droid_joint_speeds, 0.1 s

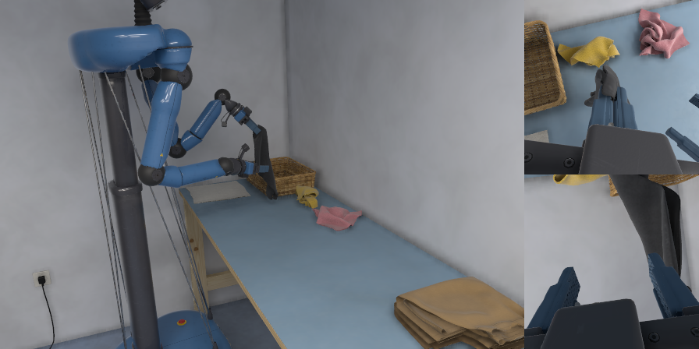R joints -12 -28 118 44 -19 139, 449 -85 256, 88 42 -24, -41 91 8, 77. L joints -18 8 133 6 -98 -12, 516 52 392, 61 -30 -73, -51 -86 -7, 5. Torso joints 844. Base. Camera -389 -1885 788, 41 87 -28, 90 -44 -5

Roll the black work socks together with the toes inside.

[0.01, 0.00, -0.02, 0.24, 0.01, -0.17, 0.18, 0.02, 0.01, 0.00, 0.04, -0.03, -0.03, 0.97, 0.000, 0.000, 0.000, 0.00]
